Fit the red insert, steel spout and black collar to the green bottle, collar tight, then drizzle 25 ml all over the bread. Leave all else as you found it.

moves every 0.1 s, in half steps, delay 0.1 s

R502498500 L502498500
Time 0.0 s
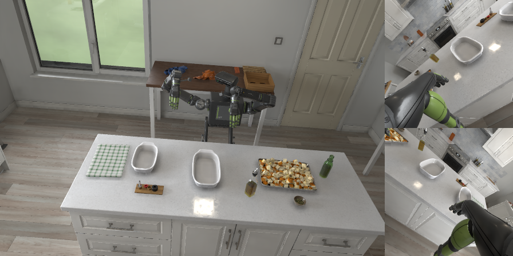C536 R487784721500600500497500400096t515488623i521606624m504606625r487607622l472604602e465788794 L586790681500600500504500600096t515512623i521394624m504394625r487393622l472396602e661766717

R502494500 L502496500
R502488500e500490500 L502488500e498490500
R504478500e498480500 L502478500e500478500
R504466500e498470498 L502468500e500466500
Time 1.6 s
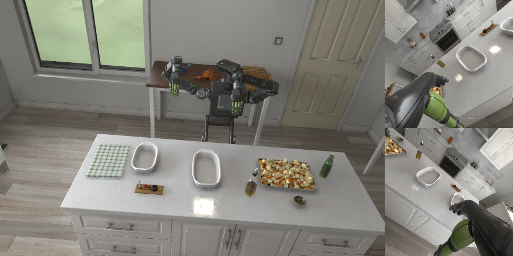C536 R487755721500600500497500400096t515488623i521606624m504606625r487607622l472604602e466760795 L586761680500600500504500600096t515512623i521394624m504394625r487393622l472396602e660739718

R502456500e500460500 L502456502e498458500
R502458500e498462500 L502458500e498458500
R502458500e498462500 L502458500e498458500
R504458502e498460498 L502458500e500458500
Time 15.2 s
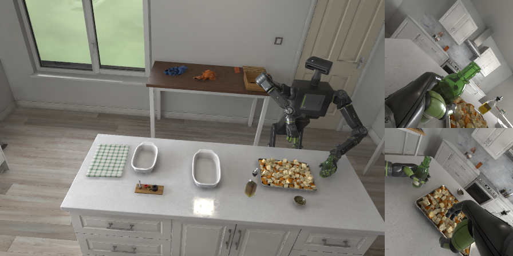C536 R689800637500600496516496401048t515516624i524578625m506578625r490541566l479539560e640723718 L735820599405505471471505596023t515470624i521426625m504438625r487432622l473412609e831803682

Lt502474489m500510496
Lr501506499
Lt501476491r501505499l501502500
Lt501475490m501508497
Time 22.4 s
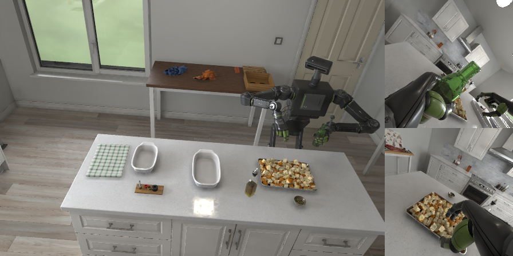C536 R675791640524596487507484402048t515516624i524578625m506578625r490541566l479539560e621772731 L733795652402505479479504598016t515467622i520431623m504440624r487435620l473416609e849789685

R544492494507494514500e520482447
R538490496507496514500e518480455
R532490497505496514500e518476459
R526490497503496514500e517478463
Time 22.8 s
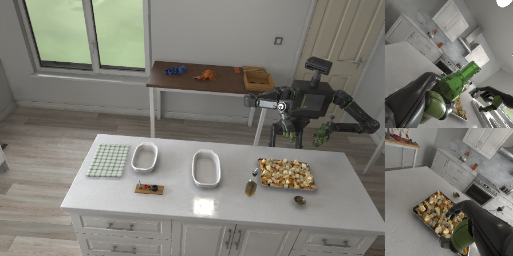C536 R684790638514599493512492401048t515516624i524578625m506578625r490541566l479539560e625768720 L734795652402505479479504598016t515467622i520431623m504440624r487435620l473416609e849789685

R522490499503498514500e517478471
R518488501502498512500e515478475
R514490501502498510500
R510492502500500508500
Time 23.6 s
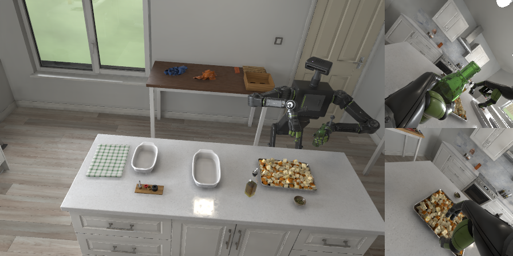C536 R689788637501600497515497401048t515516624i524578625m506578625r490541566l479539560e630762712 L734795652402505479479504598016t515467622i520431623m504440624r487435620l473416609e849789685

Lt502476491m500508496l500502500
hold
hold
R504498504
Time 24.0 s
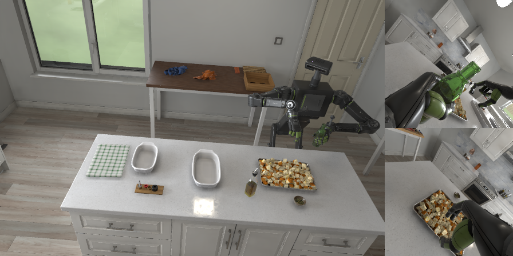C536 R689788637501600497515497401048t515516624i524578625m506578625r490541566l479539560e630762712 L734795652402505479479504598016t515467622i520431623m504441623r487435620l473417609e849789685

hold
hold
hold
hold
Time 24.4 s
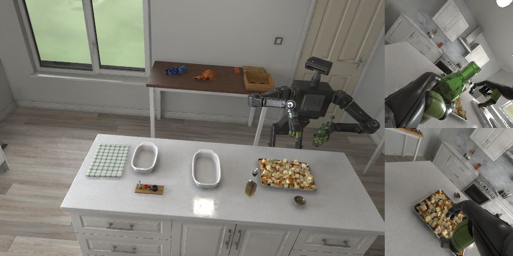C536 R689788637501600497515497401048t515516624i524578625m506578625r490541566l479539560e630762712 L734795652402505479479504598016t515467622i520431623m504441623r487435620l473417609e849789685

B500497500
B500492500
Lt502477492i501509499m501507498 B500486500
B499481500
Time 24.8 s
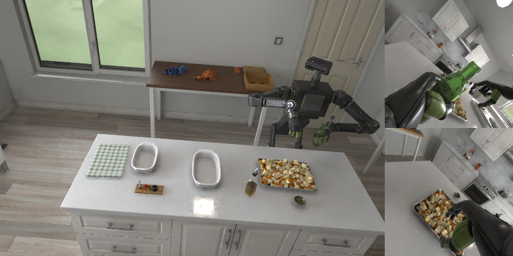C536 R689788637501600497515497401048t515516624i524578625m506578625r490541566l479539560e628762712 L733795652402505479479504598016t515467622i520431623m504441623r487435620l473417609e848789685

B499477500
B499473500
B499468500
B499463500
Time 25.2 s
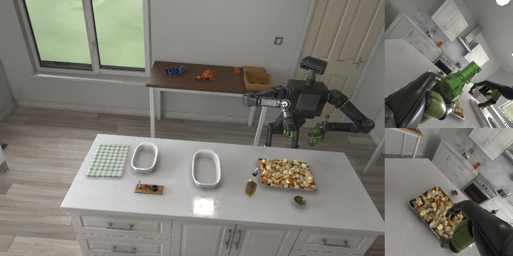C536 R679788638501600497515497401048t515516624i524578625m506578625r490541566l479539560e619762712 L723795653402505479479504598016t515467622i521430624m504440624r487435620l473417609e839789686

B499460500
B499456500
B499452500
B498448500
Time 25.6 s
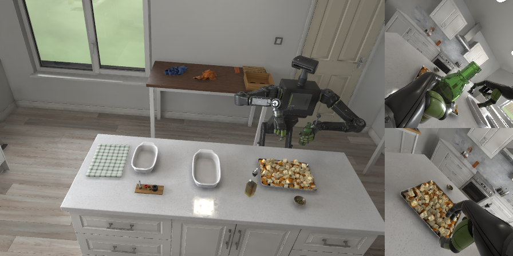C536 R662788640501600497515497401048t515516624i524578625m506578625r490541566l479539560e602762714 L706795654402505479479504598016t515467622i521430624m504440624r487435620l473417609e822789687

B498446500
B498443500
B498441500
B498439500
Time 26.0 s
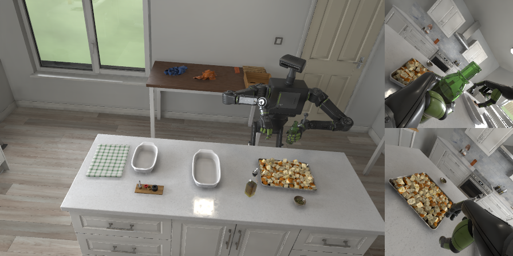C536 R639788642501600497515497401048t515516624i524578625m506578625r490541566l479539560e579762716 L683795656402505479479504598016t515467622i521430624m504440624r487435620l473417609e799789689

B498435500
B498435500
B498434500
Lt503477492m500507498 B498433500
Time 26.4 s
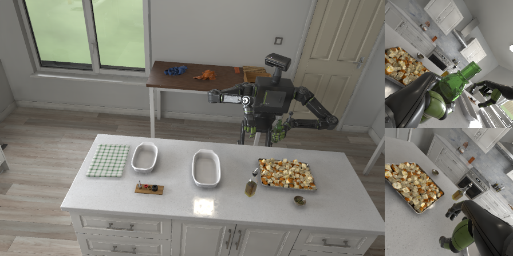C536 R611788644501600497515497401048t515516624i524578625m506578625r490541566l479539560e552762718 L656795658402505479479504598016t515467622i521430624m504440624r487435620l473417609e771789691

B498433500
B498433500
B498433500
B498433500
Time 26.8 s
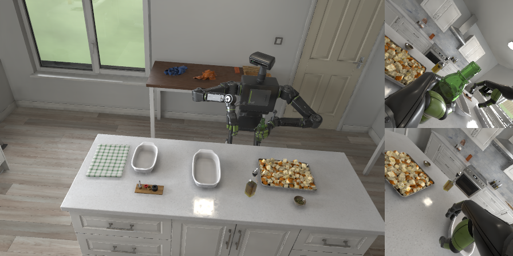C536 R583788646501600497515497401048t515516624i524578625m506578625r490541566l479539560e523762720 L627795661402505479479504598016t515467622i521430624m504440624r487435620l473417609e743789694

B498434500
B498435500
B499436500
B499439500
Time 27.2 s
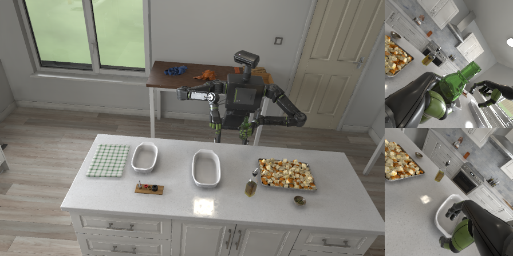C536 R554788648501600497515497401048t515516624i524578625m506578625r490541566l479539560e495762723 L598795663402505479479504598016t515467622i521430624m504440624r487435620l473417609e714789696

B498441500
B498445500
B498447500
B498451500
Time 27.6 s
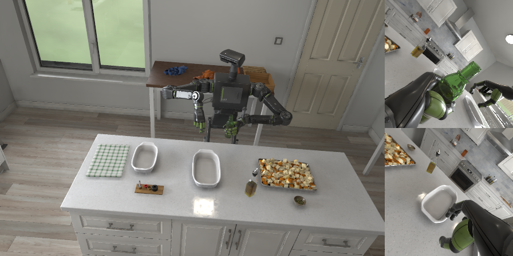C536 R529788650501600497515497401048t515516624i524578625m506578625r490541566l479539560e469762724 L573795665402505479479504598016t515467622i521430624m504440624r487435620l473417609e689789698

B499453500
B499457500
B499462500
B499466501
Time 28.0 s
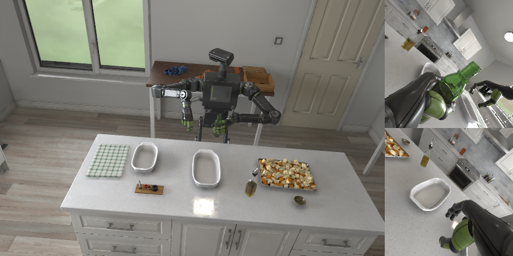C536 R508788652501600497515496401048t515516624i524578625m506578625r490541566l479539560e449762726 L553795667402505479479504598016t515467622i521430624m504440624r487435620l473417609e669789700

B499471501
B499475500
B500480499
B500484500
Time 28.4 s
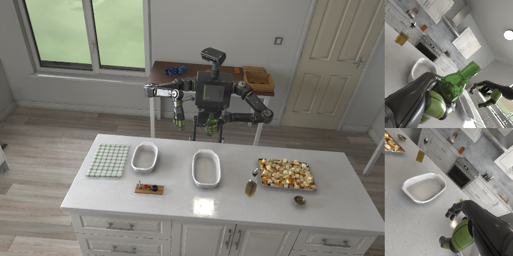C536 R496788653501600497516497401048t515516624i524578625m506578625r490541566l479539560e436762727 L540795668402505479479504598016t515467622i521430624m504440624r487435620l473417609e656789701

B500489500
Lr500504499l500499500 B500494500
B500497500
B499496500
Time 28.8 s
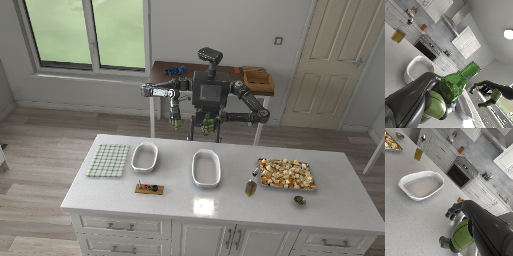C536 R490788653501600497516497401048t515516624i524578625m506578625r490541566l479539560e431762727 L534795668402505479479504598016t515467622i521430624m504440624r487435620l473417609e651789701

B499492500
B500487500
Lt503476492i499510498m500508497r501505499l500502500 B500482500
B499478500
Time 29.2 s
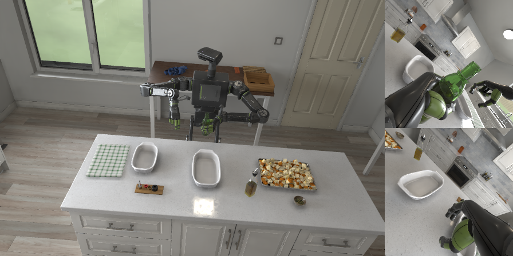C536 R488787654500600497516497401048t515516624i524578625m506578625r490541566l479539560e428762728 L532795669402505479479504598016t515467622i521430624m504440624r487435620l473416609e647789701

B499473500
Lt502476491l500502500 B499469500
B499464500
B499461500
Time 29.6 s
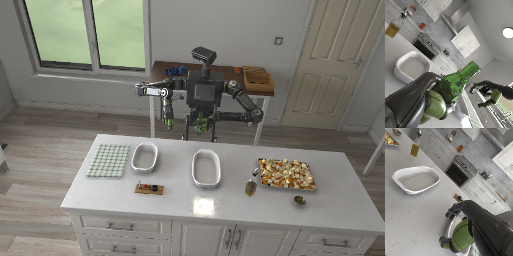C536 R477788655501600497516497401048t515516624i524578625m506578625r490541566l479539560e416762729 L521795669402505479479504598016t515467622i520430624m504440624r488435621l473418609e636789702

B499456500
B499454500
B498450500
B498447500
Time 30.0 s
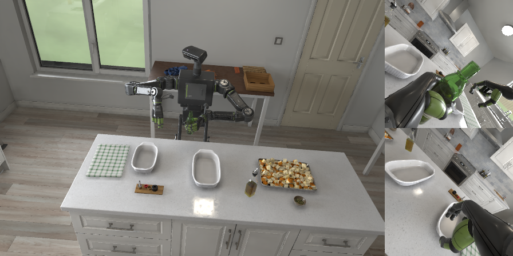C536 R458788656501600497516497401048t515516624i524578625m506578625r490541566l479539560e398762730 L502795671402505479479504598016t516467622i520430624m504440624r488435621l473419609e618789704

B498444500
B499442500
B498439500
B498437500
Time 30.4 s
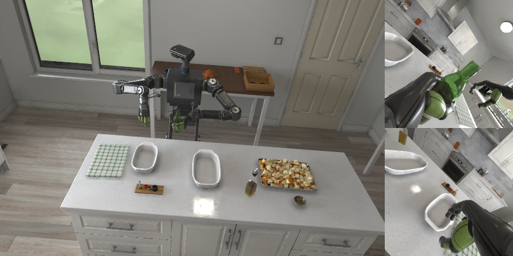C536 R435788658501600497516497401048t515516624i524578625m506578625r490541566l479539560e375762732 L479795673402505479479504598016t516467622i520430624m504440624r488435621l473419609e594789705

B498436501
B498434501
B498433500
B498433500
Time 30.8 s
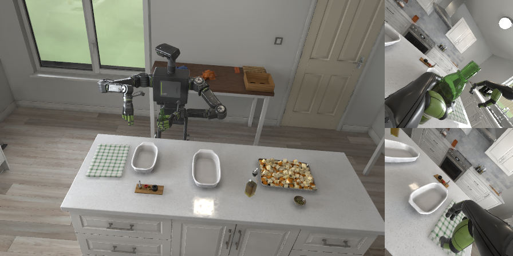C536 R407788660501600497516497401048t515516624i524578625m506578625r490541566l479539560e347762734 L451795675402505479479504598016t516467622i520430624m504440624r488435621l473419609e567789708

B498432500
Lt501477492l500501500 B498432500
B498432500
B498434500
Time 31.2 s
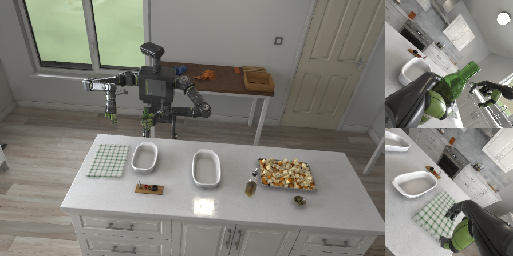C536 R378788663501600497516497401048t515516624i524578625m506578625r490541566l479539560e318762737 L422795677402505479479504598016t515467622i520430624m504440624r488435621l473419609e538789710

B498435500
B499436500
B499438500
B498439500
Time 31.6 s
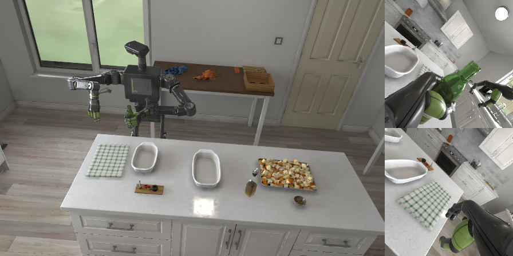C536 R349788665501600497516496401048t515516624i524578625m506578625r490541566l479539560e290762739 L394795680402505479479505598016t515467622i520430624m504440624r488435621l473419609e510789712

B498441500
B498444500
B498447500
B498450500
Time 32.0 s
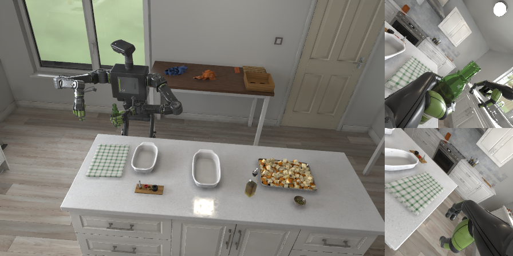C536 R324788667501600497516497401048t515516624i524578625m506578625r490541566l479539560e264762741 L368795681402505479479505598016t515467622i520430624m504440624r488435621l473419609e484789714

B499454500
B499457500
B499460500
B499464500
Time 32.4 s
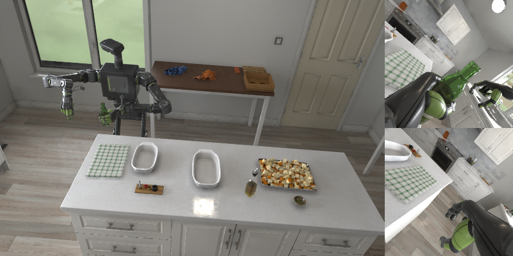C536 R304788668501600497516497401048t515516624i524578625m506578625r490541566l479539560e244762742 L348795683402505479479504598016t515467622i520430624m504440624r488435621l473419609e464789716

B499469500
Lt501477492i501509499m501507498 B499473500
B500477500
B500482501
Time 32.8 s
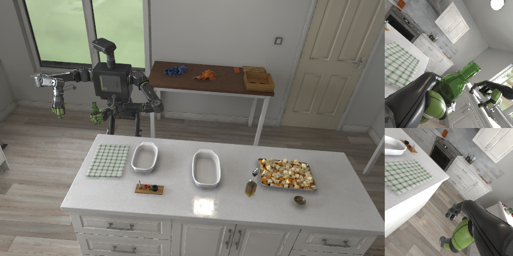C536 R290788669501600497516497401048t515516624i524578625m506578625r490541566l479539560e230762743 L334795684402505479479504598016t515467622i520430624m504440624r488435621l473419609e450789717

B500487500
B500492500
B500496500
B499497503
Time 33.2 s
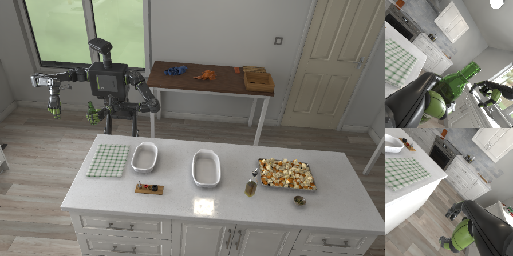C536 R284788670501600497516497401048t515516624i524578625m506578625r490541566l479539560e224762743 L328795684402505479479504598017t515467623i521430624m504440624r488435621l473419609e444789718

B500494508
B500489515
B500483523
B500477530
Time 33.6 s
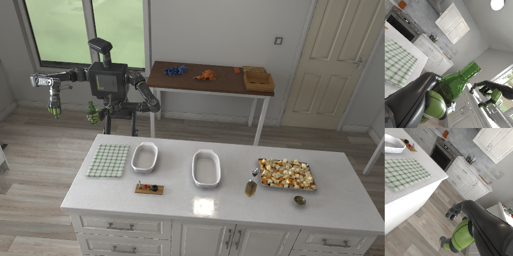C536 R285788669501600497518496402048t515516624i524578625m506578625r490541566l479539560e223762741 L329795684403505476477504597017t515467622i521430624m504440624r488435621l473419609e443789720

B501472536
B502468542
B502464548
B502460554
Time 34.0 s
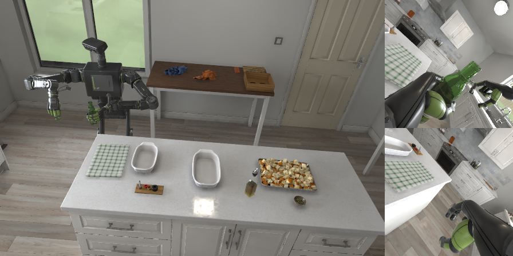C536 R286788663501600497528497404048t515516624i524578625m506578625r490541566l479539560e217762728 L328795683406505466466504594017t515467622i521430624m504440624r488435621l473419609e439789730

B502456560
B503452564
B503449568
B504445574
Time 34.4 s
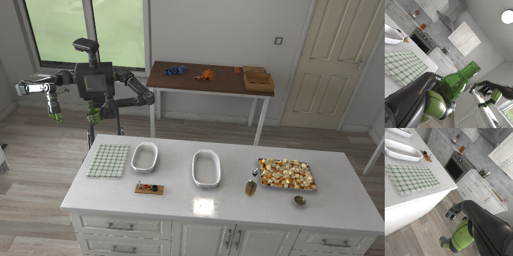C536 R292788654502600497544497410048t515516624i524578625m506578625r490541566l479539560e212762706 L329795681413505451451504587017t515467622i521430624m504440624r488435621l473419609e430789747

B504442577
B504440579
B504438582
B505438583
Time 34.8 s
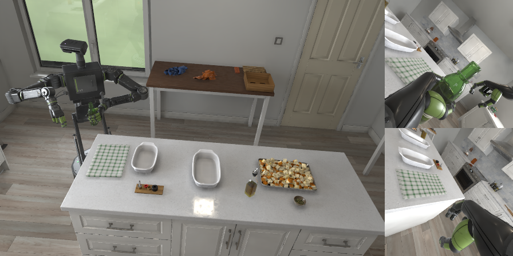C536 R300788643502600498564497423048t515516624i524578625m506578625r490541566l479539560e211762676 L331795678427505432432504573017t515467622i521430624m504440624r488435621l473419609e413789765

B505436586
B505436586
B505436586
B505437584
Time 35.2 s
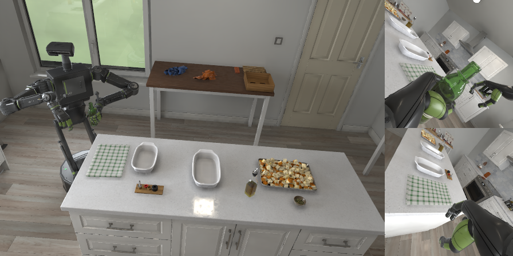C536 R312788634503600498581497441048t515516624i524578625m506578625r490541566l479539560e217762644 L333795676446505416416504554017t515467622i521430624m504440624r488435621l473419609e391789781

B505437584
B505438583
B505440580
B504442578
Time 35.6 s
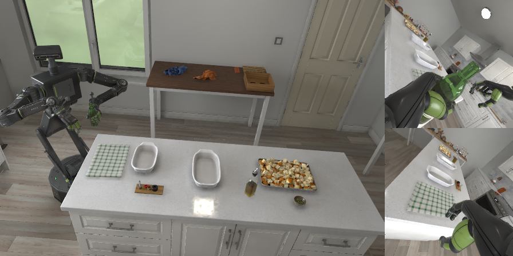C536 R325788628503600499593497463048t515516624i524578625m506578625r490541566l479539560e232762614 L335795674469505405405504532017t515467622i521430624m504440624r488435621l473419609e366789790

B504444575
B504448570
B503452565
B502455560
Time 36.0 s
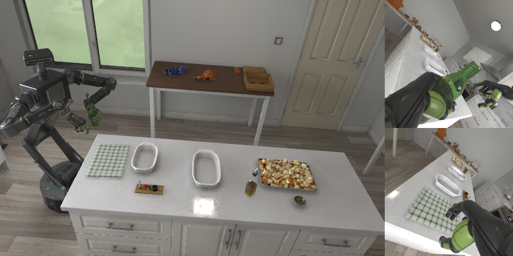C536 R339788626503600500599497485048t515516624i524578625m506578625r490541566l479539560e251762592 L338795672491505401401505510017t515467622i521430624m504440624r488435621l473419609e342789793

B502458556
B502463549
B501467544
B501472538
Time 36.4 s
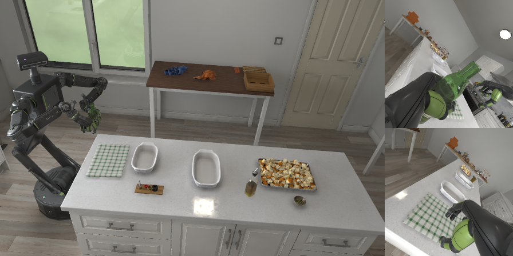C536 R349788627503600500600497502048t515516624i524578625m506578625r490541566l479539560e268762578 L340795672508505400400504493017t515467622i521430624m504440624r488435621l473419609e324789792

B501477531
B501482524
B500487517
B500492510
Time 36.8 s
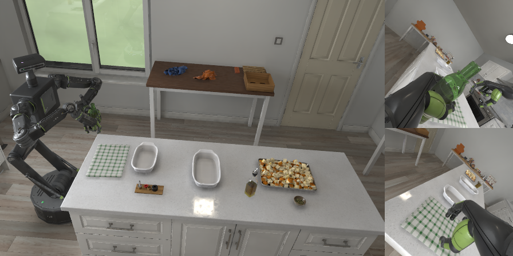C536 R355788628503600501599497511048t515516624i524578625m506578625r490541566l479539560e279762571 L342795672517505402402504483017t515467622i521430624m504440624r488435621l473419609e314789790

hold
B500497500
B500492499
B500485500
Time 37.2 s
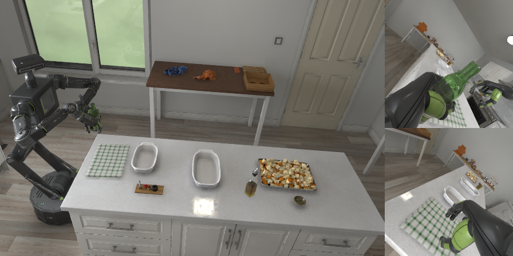C536 R356788628503600501599497513048t515516624i524578625m506578625r490541566l479539560e280762570 L342795672519505402402504481017t515467622i521430624m504440624r488435621l473419609e312789789

Lm500507497r500504499 B500479500
B500474500
B500469499
B500464499
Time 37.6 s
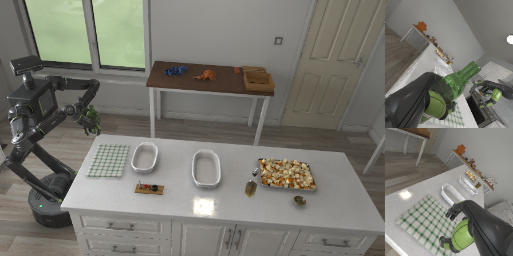C536 R355788620503600501599497513048t515516624i524578625m506578625r490541566l479539560e279762561 L341795664519505402402504481017t515467622i521430624m504440624r488435621l473419609e312789780

B500459499
B500455499
B500451499
B500448499
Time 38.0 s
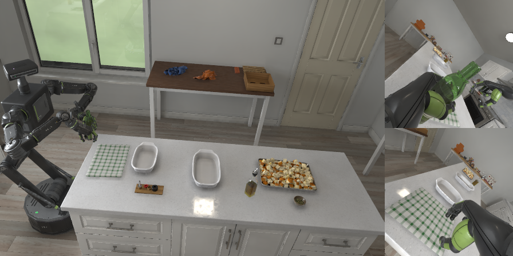C536 R354788602503600500599497513048t515516624i524578625m506578625r490541566l479539560e278762544 L340795647519505402402504482017t515467622i521430624m504440624r487435621l473419609e310789763

B500444499
B500440500
B500439500
B500436499
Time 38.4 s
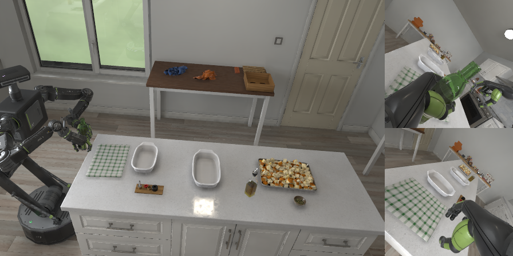C536 R352788578503600501599497513048t515516624i524578625m506578625r490541566l479539560e276762520 L338795623518505402402504482017t515467622i521430624m504440624r487435621l473419609e309789739

B500435498
B500435499
B499434499
B499433499
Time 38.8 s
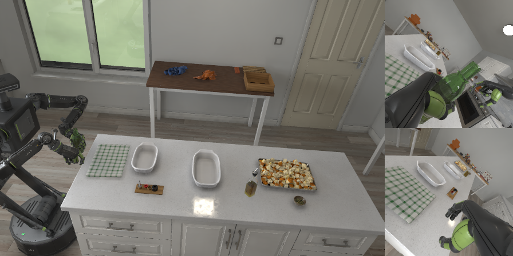C536 R349788550503600501599497512048t515516624i524578625m506578625r490541566l479539560e273762492 L336795594518505402402504482017t515467622i521430624m504440624r487435621l473419609e307789711

B500433499
Lt502477492m501506498 B500434499
B500436499
B500438499
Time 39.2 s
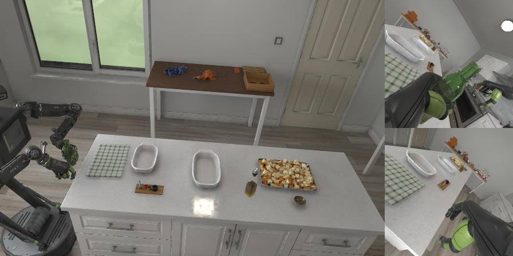C536 R346788521503600501599496512048t515516624i524578625m506578625r490541566l479539560e270762464 L333795566518505402402505482017t515467622i521430624m504440624r487435621l473419609e305789683

B500442499
B500444499
B500447499
B500450499
